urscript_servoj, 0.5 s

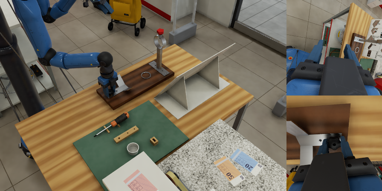R joints 34 -3 107 0 -104 30, 358 -400 51, 0 0 -100, -90 -44 0, 36. L joints -20 5 132 0 -102 46, 493 67 263, 54 -20 -82, 32 -85 42, 62. Torso joints 783. Base. Camera 194 -1421 1073, 23 66 -72, 94 -34 -1
servoj([0.5912, -0.0543, 1.8679, 0.0045, -1.8142, 0.5280]) # right
rq_move(157) # right
servoj([-0.3482, 0.0827, 2.3054, -0.0002, -1.7747, 0.8072]) # left
rq_move(87) # left
set_torso([0.783])
set_base([0.000, 0.000, 0.0000])

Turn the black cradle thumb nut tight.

servoj([0.5897, -0.0506, 1.8636, -0.0018, -1.8104, 1.6714]) # right
rq_move(255) # right
servoj([-0.3511, 0.0832, 2.3056, -0.0026, -1.7757, 0.8086]) # left
set_base([0.000, 0.000, -0.0004])
